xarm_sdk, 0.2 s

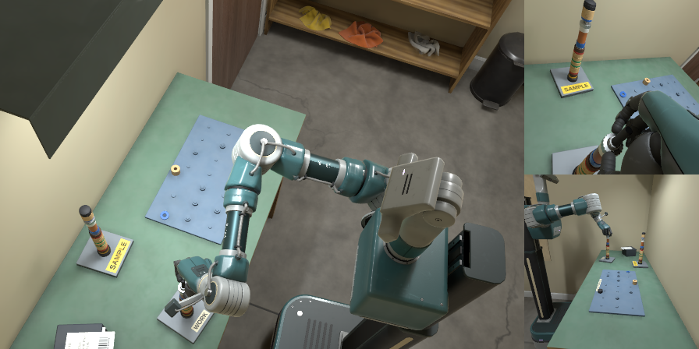R 489 130 217, 20 13 -97, 60 -80 1, 14, tips 17 27 106, 18 67 109, 6 45 62, -10 43 56, -22 42 50. Camera 335 460 1332, 3 -52 -85, -97 -22 10
arm.set_servo_cartesian([488.9, 129.7, 217.0, 179.4, -13.9, 36.7])
arm.set_gripper_position(126)
arm.move_thumb(16.6, 26.6, 106.5)
arm.move_index(17.7, 66.7, 108.6)
arm.move_middle(6.2, 45.0, 62.3)
arm.move_ring(-10.4, 42.6, 55.9)
arm.move_little(-22.1, 41.7, 50.5)

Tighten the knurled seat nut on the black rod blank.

arm.set_servo_cartesian([488.8, 129.7, 216.5, 179.5, -13.4, 55.7])
arm.set_gripper_position(169)
arm.move_thumb(16.1, 23.8, 106.4)
arm.move_index(17.2, 69.6, 108.6)
arm.move_middle(6.3, 44.5, 64.8)
arm.move_ring(-10.5, 42.6, 57.4)
arm.move_little(-21.9, 41.2, 52.4)
